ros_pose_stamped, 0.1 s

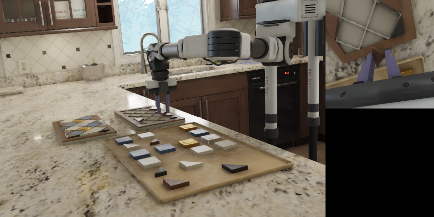R 598 -232 62, 0 1 -100, -97 23 0, 23. Base. Camera 1201 925 348, -45 -87 -21, -88 48 -9
pose: {position: {x: 0.5980, y: -0.2320, z: 0.0624}, orientation: {x: -0.621, y: 0.784, z: 0.002, w: 0.001}}
gripper: {position: 0.0232}
base: {forward: 0.0000, left: 0.0000, turn_left: 0.000}

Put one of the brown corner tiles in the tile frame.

pose: {position: {x: 0.5820, y: -0.2854, z: 0.0624}, orientation: {x: -0.678, y: 0.735, z: -0.003, w: -0.001}}
gripper: {position: 0.0177}
